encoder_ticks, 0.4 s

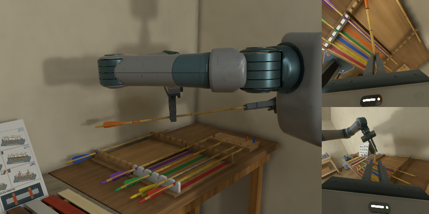R joints 13 21 -1 116 95 -73 -25, 541 -96 248, 24 97 -10, 88 -26 -40, 20. L joints 85 48 -86 109 83 -80 -43, 623 227 209, 17 -14 -98, 95 -22 20, 7. Torso joints 824. Base. Camera -620 803 581, 90 -38 -23, -39 -92 0
2197,2287,2039,3369,3134,1218,1758,20,3018,2598,1072,3283,2987,1142,1554,7,824,0,0,2048

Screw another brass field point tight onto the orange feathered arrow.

2195,2264,2059,3370,3123,1193,1051,20,3045,2509,1046,3106,3142,1011,1455,0,824,0,0,2048
